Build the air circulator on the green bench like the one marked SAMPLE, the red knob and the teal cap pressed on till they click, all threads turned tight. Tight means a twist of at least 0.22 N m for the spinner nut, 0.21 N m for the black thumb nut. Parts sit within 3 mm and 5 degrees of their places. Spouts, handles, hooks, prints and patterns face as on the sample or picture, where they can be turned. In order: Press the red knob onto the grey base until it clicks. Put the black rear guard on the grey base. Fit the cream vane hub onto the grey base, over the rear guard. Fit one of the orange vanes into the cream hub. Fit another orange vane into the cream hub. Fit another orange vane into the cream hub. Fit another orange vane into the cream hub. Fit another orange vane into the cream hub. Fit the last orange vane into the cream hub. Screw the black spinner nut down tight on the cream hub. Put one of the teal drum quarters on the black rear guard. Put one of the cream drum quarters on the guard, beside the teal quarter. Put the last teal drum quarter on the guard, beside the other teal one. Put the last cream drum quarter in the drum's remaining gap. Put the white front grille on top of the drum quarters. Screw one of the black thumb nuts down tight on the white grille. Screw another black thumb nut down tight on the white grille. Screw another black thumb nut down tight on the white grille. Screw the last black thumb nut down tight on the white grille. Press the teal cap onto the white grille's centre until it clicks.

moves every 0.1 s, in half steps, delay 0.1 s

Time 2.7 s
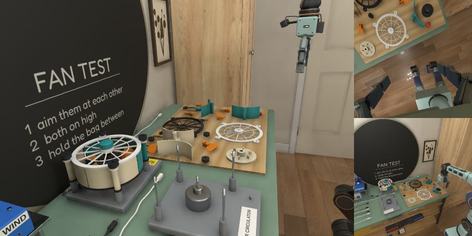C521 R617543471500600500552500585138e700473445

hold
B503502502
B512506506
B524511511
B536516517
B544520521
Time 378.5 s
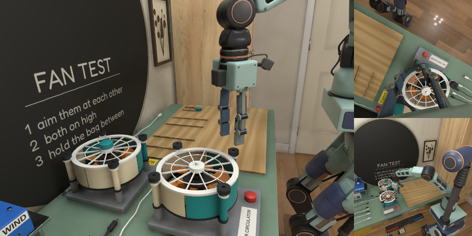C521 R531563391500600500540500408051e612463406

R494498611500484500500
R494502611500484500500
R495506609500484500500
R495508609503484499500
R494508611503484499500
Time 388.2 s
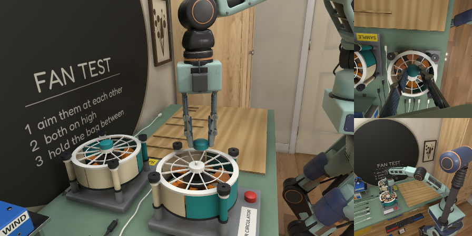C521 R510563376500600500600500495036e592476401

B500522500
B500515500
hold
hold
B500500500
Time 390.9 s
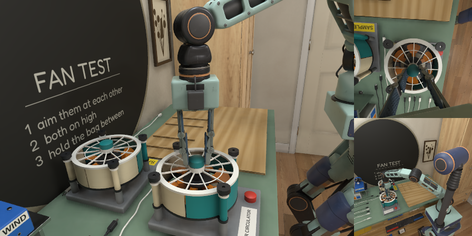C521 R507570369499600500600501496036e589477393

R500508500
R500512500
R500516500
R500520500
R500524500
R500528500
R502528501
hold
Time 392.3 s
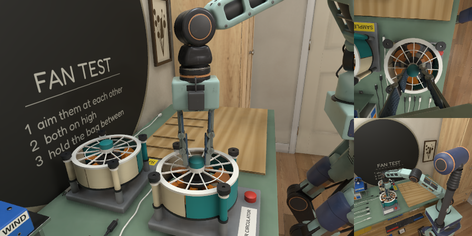C521 R507570369498600500600502496036e590477393

R500496500
hold
hold
R502496501500500500512
hold
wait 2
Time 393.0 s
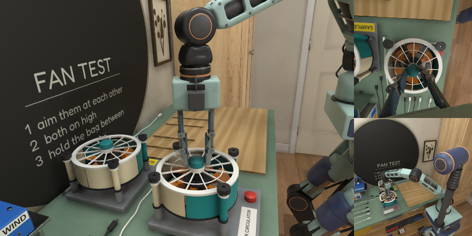C521 R508569369498600500600502496048e590477393

hold
hold
R500492500
R500478500
R505462503500500500521
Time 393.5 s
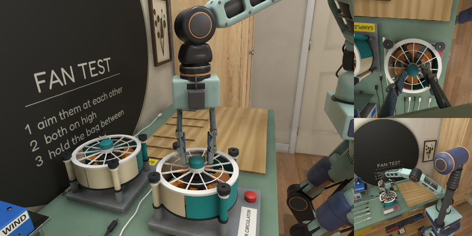C521 R508568369498600500600502496049e590476394

R514450508
R532440517
R552432527
R561432530
R558448528
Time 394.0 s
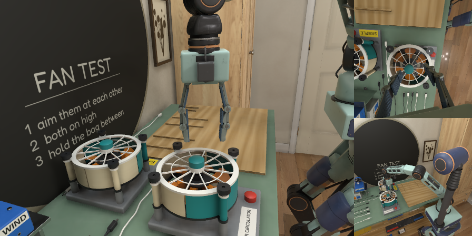C521 R518551375498600499600502496070e601463399

R546468521
R529486513
R515498509
R507504504
hold
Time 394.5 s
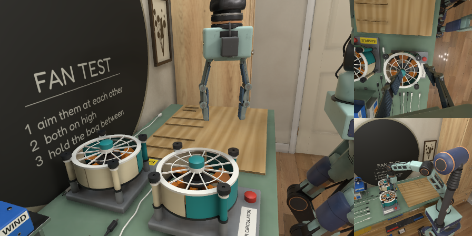C521 R526547378498600500600502496070e608456402

hold
R500502500
hold
hold
hold
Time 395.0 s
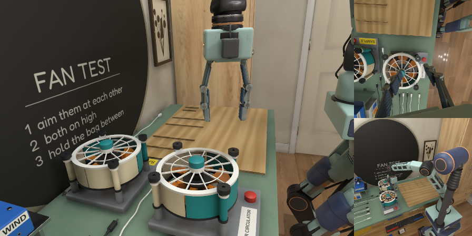C521 R526547378499600500600501496070e608456402

hold
hold
hold
hold
hold
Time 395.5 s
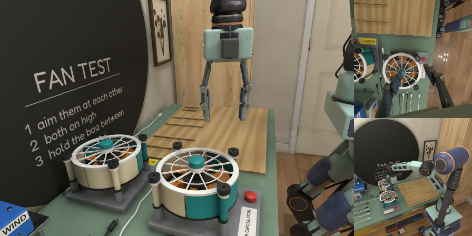C521 R526547378499600500600501496070e608456402

hold
hold
hold
hold
hold
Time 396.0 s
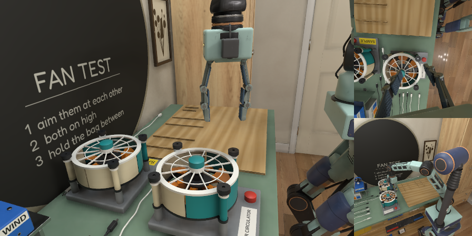C521 R526547378499600500600501496070e608456402

done
